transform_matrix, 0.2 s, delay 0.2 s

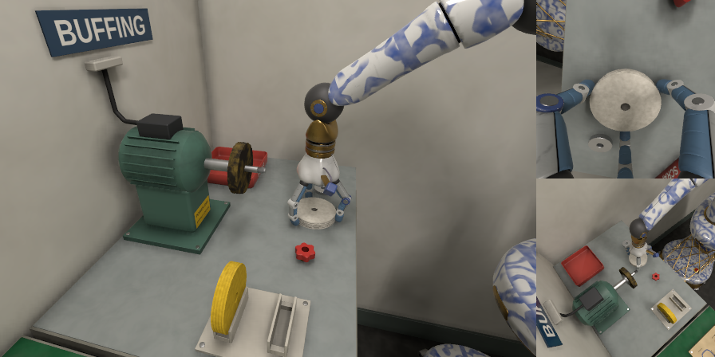R 572 -96 15, 0 -1 -100, 99 -16 0, 96, tips 0 -56 147, 48 28 147, -50 27 147. Base. Camera 539 464 427, 21 -83 -51, -97 -25 0
matrix: 0.162 0.987 -0.004 0.572 0.987 -0.162 -0.005 -0.096 -0.006 -0.003 -1.000 0.015; gripper: 0.096; thumb: 0.000 -0.056 0.147; index: 0.048 0.028 0.147; middle: -0.050 0.027 0.147
base: 0.000 0.000 0.000

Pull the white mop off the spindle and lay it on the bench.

matrix: 0.162 0.987 0.001 0.572 0.987 -0.162 -0.009 -0.096 -0.008 0.002 -1.000 0.036; gripper: 0.114; thumb: 0.000 -0.067 0.147; index: 0.058 0.034 0.147; middle: -0.058 0.033 0.147
